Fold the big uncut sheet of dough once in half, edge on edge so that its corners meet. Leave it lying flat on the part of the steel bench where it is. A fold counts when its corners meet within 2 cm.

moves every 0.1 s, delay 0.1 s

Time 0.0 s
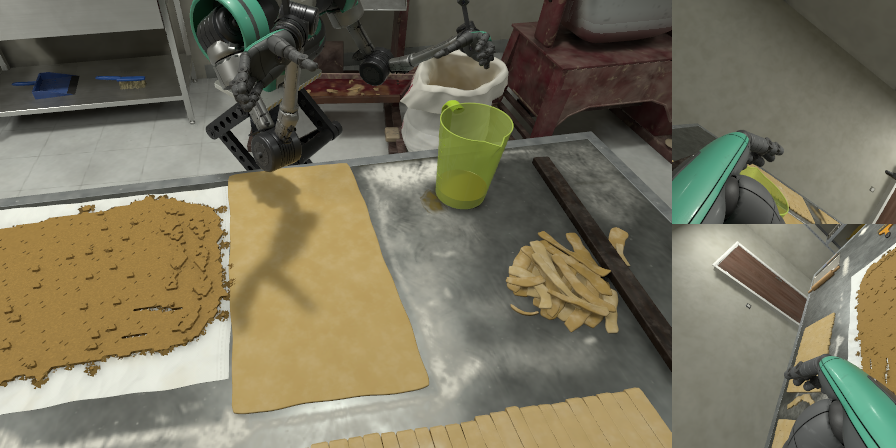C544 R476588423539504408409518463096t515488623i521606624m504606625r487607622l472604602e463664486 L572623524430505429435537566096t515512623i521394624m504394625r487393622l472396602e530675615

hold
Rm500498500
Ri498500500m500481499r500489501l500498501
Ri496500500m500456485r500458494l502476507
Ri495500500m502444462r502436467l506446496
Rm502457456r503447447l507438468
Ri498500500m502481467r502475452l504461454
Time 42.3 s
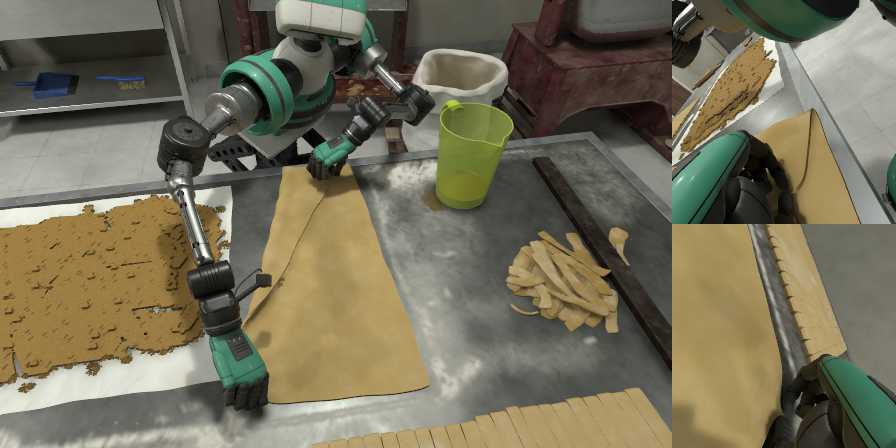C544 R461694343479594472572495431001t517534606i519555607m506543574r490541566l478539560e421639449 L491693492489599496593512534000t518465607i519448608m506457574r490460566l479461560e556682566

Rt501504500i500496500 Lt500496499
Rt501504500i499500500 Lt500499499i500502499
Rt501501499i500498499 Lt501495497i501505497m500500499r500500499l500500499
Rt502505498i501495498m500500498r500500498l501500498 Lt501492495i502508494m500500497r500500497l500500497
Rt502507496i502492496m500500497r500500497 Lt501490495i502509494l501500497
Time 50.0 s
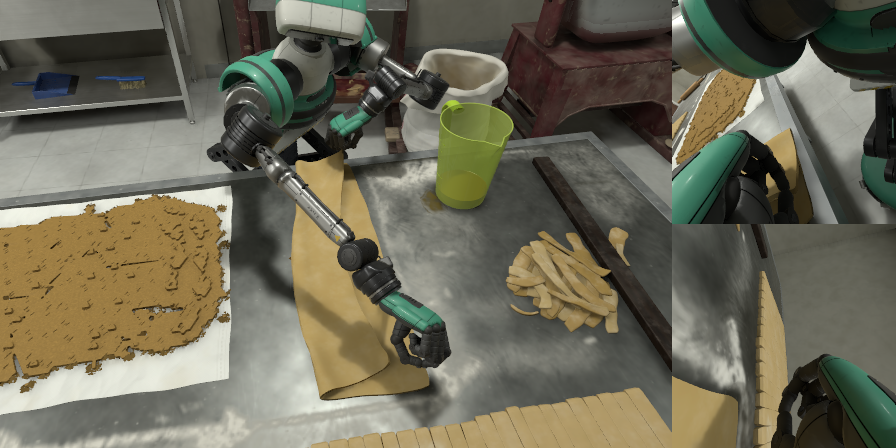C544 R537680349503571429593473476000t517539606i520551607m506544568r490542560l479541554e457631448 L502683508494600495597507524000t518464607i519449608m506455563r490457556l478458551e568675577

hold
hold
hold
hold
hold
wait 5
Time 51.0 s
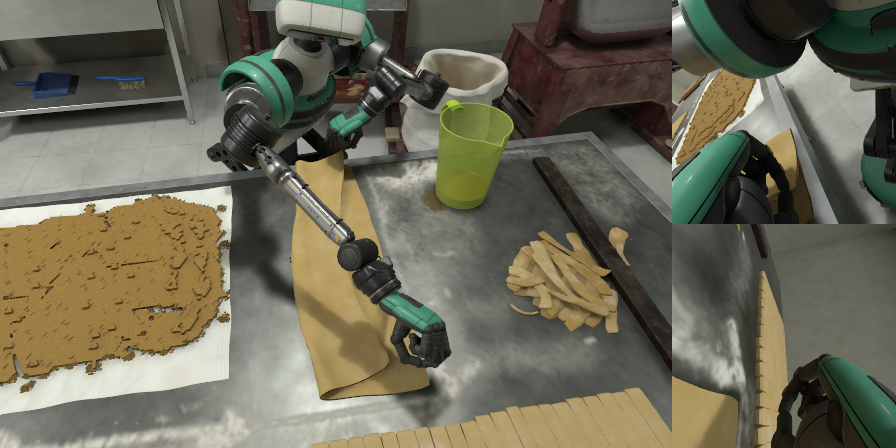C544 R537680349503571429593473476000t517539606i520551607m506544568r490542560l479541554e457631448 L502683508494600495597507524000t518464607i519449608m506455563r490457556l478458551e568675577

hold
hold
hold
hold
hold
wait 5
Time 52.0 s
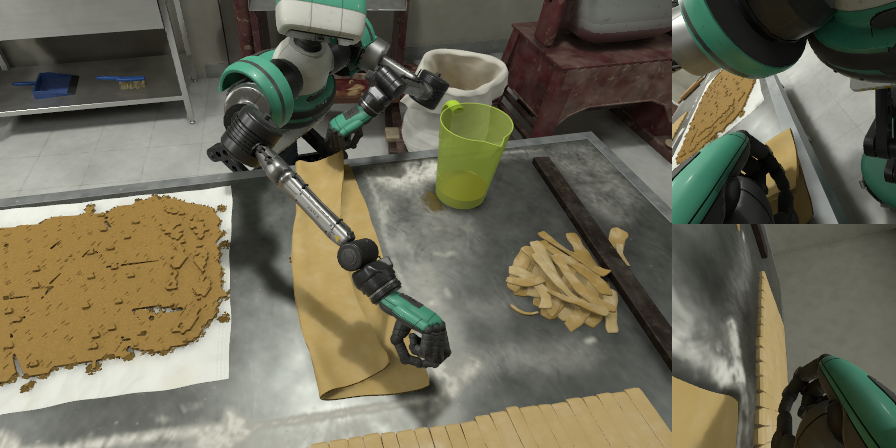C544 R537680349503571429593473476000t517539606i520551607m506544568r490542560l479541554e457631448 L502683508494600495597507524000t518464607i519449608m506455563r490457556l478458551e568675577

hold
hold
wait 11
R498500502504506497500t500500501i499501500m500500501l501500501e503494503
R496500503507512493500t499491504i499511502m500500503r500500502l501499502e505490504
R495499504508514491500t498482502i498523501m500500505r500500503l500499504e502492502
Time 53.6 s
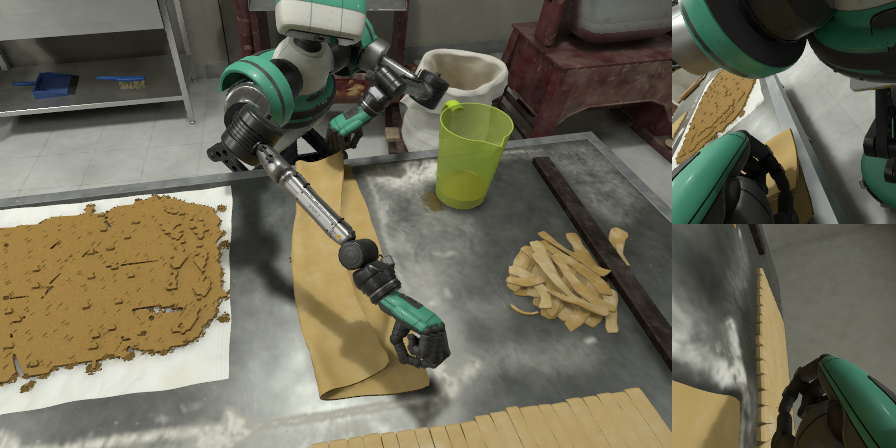C544 R537680350501573432591471470000t517539606i520552607m506544568r490542561l479541555e458630448 L502683508494600495597507524000t518464607i519449608m506455563r490457556l478458551e568675577

R494501504508515491500t498480501i496525500m500500505r500500502l500499504e497499499
R495500503509515491500t499484499r500500502
R494501503509515491500i498507499r500500502 L499499500
R495499504509515491500t501496499
R494500504509515492500t500499500r500499501
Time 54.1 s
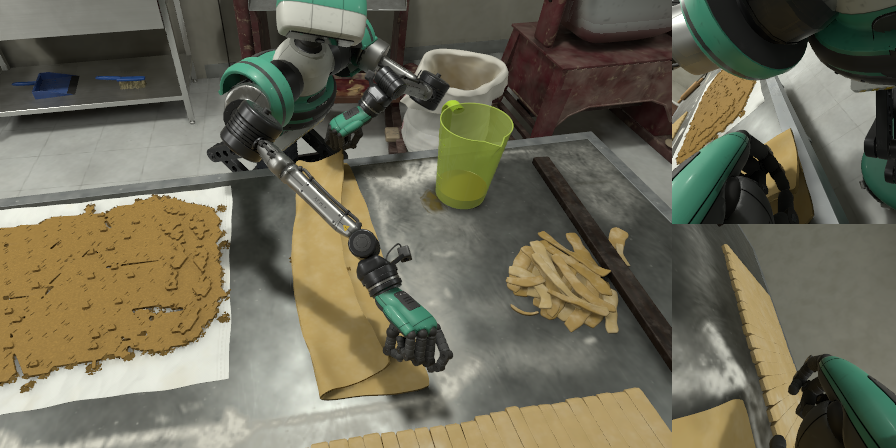C544 R534681351497583445574465443029t515517608i516578608m506544574r490542564l479539559e457628449 L502683508494600495597508524000t518464607i519449608m506455563r490457556l478458551e568675576

R494501504509515492500t500500499r500499501
R494501503508515492500
R495501503508514491500r500499501
R494500503509514491500
R493501504509515492500
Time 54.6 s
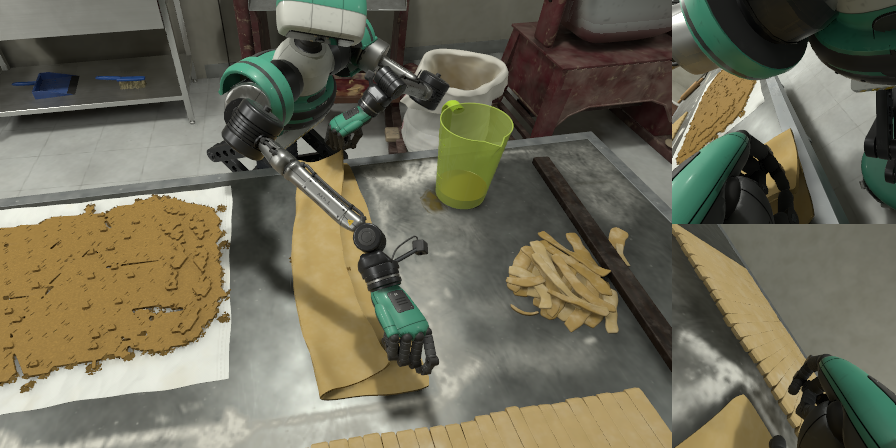C544 R531682354498591459551466421029t516516607i516578607m506544574r490540566l479539559e458628449 L502683508494600495597508524000t518464607i519449608m506455563r490457556l478458551e568675576

R493501504509515492500
R494501503508514492500
R494501503508514492500
R493501503509515492500
R493501504509515491500
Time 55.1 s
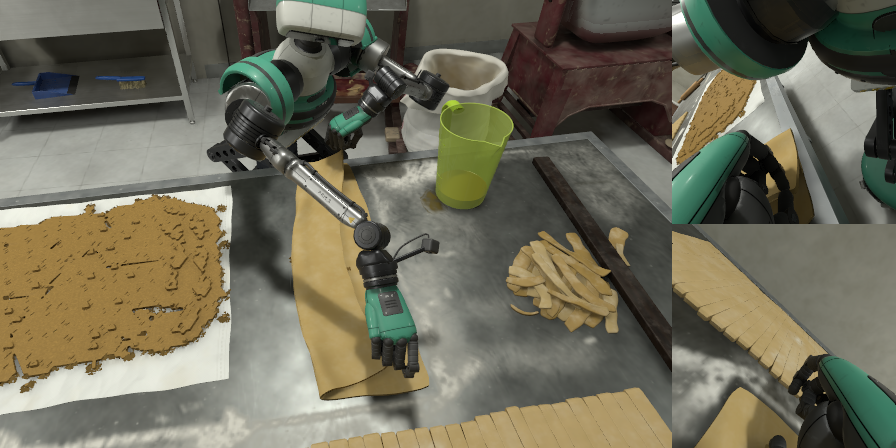C544 R527683356503597475524475406029t516516607i516578607m506544574r490540566l479539559e459628449 L502683508494600495597507524000t518464607i519449608m506455563r490457556l478458551e568675576

R493501503509515491500
R493502503508514492500
R494502504508514492500
R493501504509515492500
R493501504509515492500
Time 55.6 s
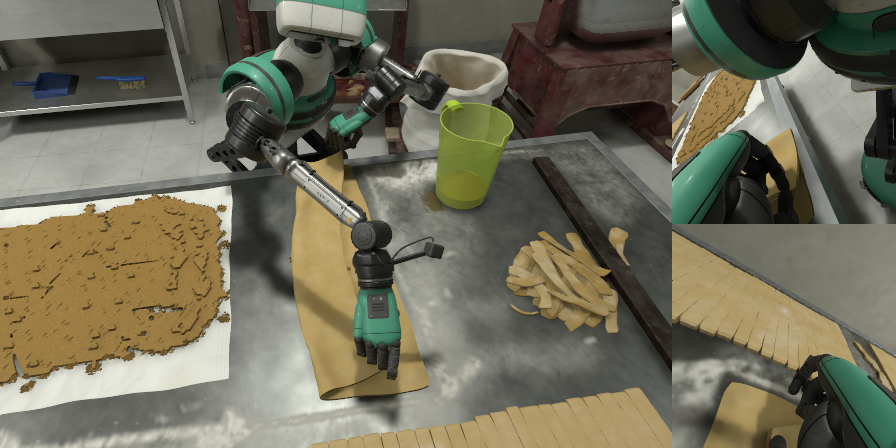C544 R524685358513598488495489401029t516517607i516578607m506544574r490540566l479539559e459629449 L502683508494600495597507524000t518464607i519449608m506455563r490457556l478458551e568675576

R493501503508514492500
R496501502505508495500
R498500501502503498500
hold
hold
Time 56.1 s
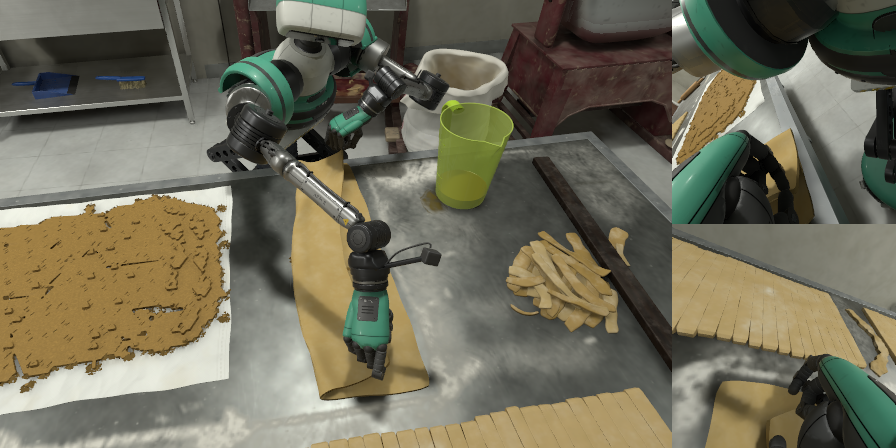C544 R523685359521598496479500402029t516517607i516578607m506544574r490540566l479539559e460630449 L502683508494600495597507524000t518464607i519449608m506455563r490457556l478458551e568675576

hold
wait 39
R500509501
R500518502
R500521502
R500517501
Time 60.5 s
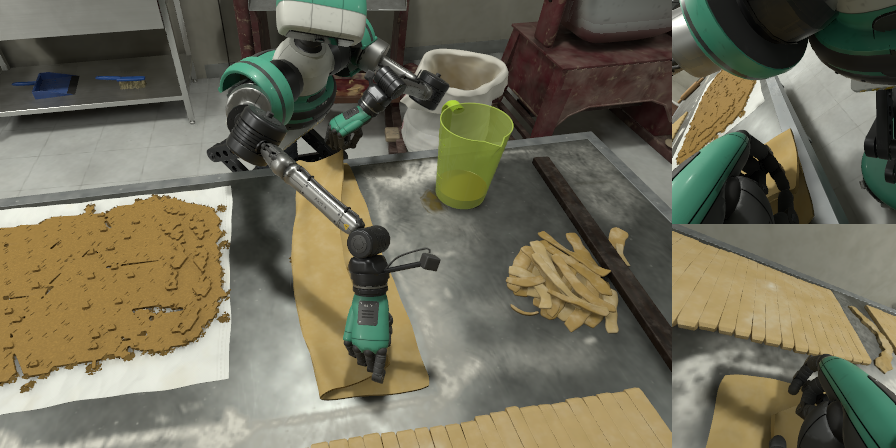C544 R523690359520598496479500402029t516517607i516578607m506544574r490540566l479539559e460631449 L502683508494600495597507524000t518464607i519449608m506455563r490457556l478458551e568675576

R500509501
hold
Rt500499500
hold
R500500500
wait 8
Rt501500500
R499499501t501505500i501495500
R498500501
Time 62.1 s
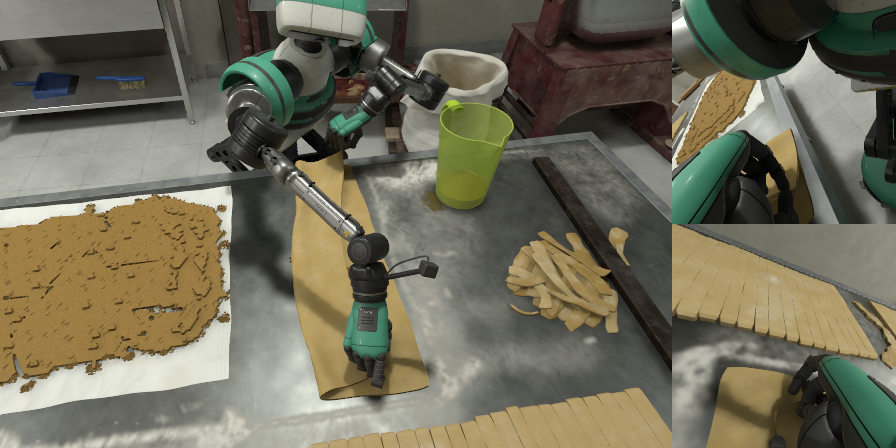C544 R523694359520598496479500402029t516516607i516578607m506544574r490540566l479539559e460632448 L502683508494600495597507524000t518464607i519449608m506455563r490457556l478458551e568675576

R497499501i500495500
R498499501t500504499i500495500
R498499501i500495500
R498499501t500502500i501495500
R498499502t500501500i501495500
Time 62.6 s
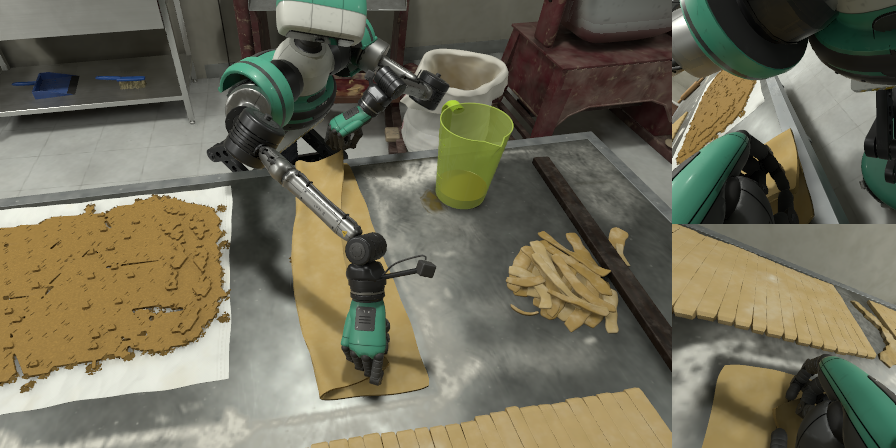C544 R522694360520598495479500402019t517523606i517569608m506544574r490540566l479539559e459632448 L502683508494600495597508524000t518464607i519449608m506455563r490457556l478458551e568675576

R498499502t500503500i500495500
R497499501t500504500i500495500
R497499501t500504500i500495500
R498500501t501504500i501495500
R498500502t501504500i501495500
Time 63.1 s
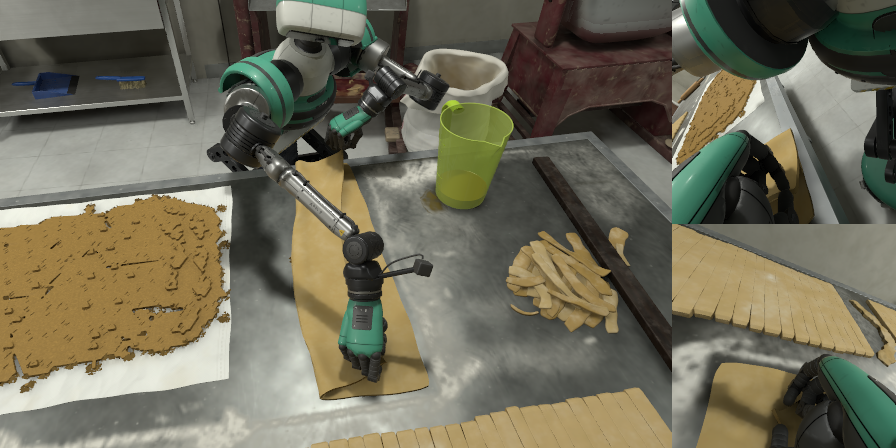C544 R520694360520598495479500402011t517527606i518562608m507544574r490540566l479539559e457631448 L502683508494600495597508524000t518464607i519449608m506455563r490457556l478458551e568675576

R498499502t500504500i500495500
R498499501t500504500i501495500
Rt500504500i501495500
Rt500504500i501494500
Rt499505499i500494499
R500500501t500504499i500498499
